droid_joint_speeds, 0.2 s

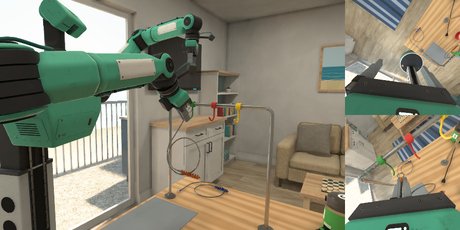R joints 92 42 -82 116 -92 55 34, 561 -23 342, 28 63 -72, 71 -64 -28, 4. L joints -23 140 39 93 135 -92 31, 535 326 532, 0 0 -100, 0 -100 0, 110. Torso joints 730. Base. Camera 676 -753 433, -21 97 -12, 98 21 1

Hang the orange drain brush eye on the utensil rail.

[-0.10, 0.00, 0.09, -0.56, 0.34, 0.05, -0.70, 1.00, 0.00, 0.00, 0.00, 0.00, 0.00, 0.00, 0.00, 0.00, 0.000, 0.000, 0.000, 0.00]
